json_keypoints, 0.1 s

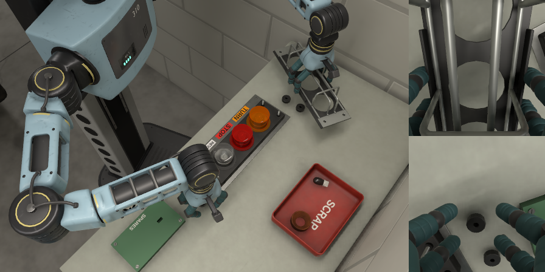R 430 -270 58, -1 0 -100, -63 -78 0, 36, tips 18 -26 131, 19 26 131, -19 26 131, -19 -26 131. L 570 179 89, 0 0 -100, -73 -68 0, 85, tips 19 50 132, 19 -51 132, -19 -51 132, -19 51 132. Base. Camera 596 -530 927, -24 44 -87, 91 40 -5
{"right": {"points": [430.8, -269.7, 177.7, 447.7, -248.0, 57.7, 412.6, -291.1, 57.8], "thumb": [18.5, -25.9, 131.3], "index": [18.6, 25.9, 131.0], "middle": [-18.6, 25.8, 131.2], "ring": [-18.6, -25.6, 131.2]}, "left": {"points": [569.9, 179.2, 209.3, 531.7, 143.6, 89.1, 609.1, 215.3, 89.5], "thumb": [18.6, 50.3, 131.7], "index": [18.6, -51.4, 131.9], "middle": [-18.6, -51.1, 132.3], "ring": [-18.6, 50.7, 132.0]}, "base": [0.0, 0.0, 0.000]}

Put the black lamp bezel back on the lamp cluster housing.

{"right": {"points": [430.6, -269.8, 177.9, 447.6, -248.1, 57.9, 412.4, -291.3, 58.0], "thumb": [18.5, -26.1, 131.4], "index": [18.6, 25.9, 131.5], "middle": [-18.6, 26.2, 131.5]}, "left": {"points": [547.1, 135.4, 210.6, 508.3, 111.7, 90.7, 586.0, 158.5, 90.6], "thumb": [18.6, 28.5, 131.5], "index": [18.6, -16.8, 130.3], "middle": [-18.6, -17.8, 131.0], "ring": [-18.6, 16.5, 130.1]}, "base": [-0.1, 0.0, 0.000]}
